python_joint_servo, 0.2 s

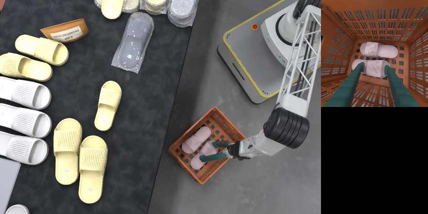R joints -35 68 110 -104 16 36, 764 353 74, 23 -16 -96, -95 -23 -19, 109. Torso joints 142. Camera 1101 251 2092, -10 -16 -98, -86 52 0
arm.servo_j([-0.603, 1.195, 1.915, -1.823, 0.277, 0.634])
arm.gripper.move(0.109)
torso.move(0.142)

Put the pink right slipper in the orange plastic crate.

arm.servo_j([-0.604, 1.183, 1.923, -1.810, 0.276, 0.623])
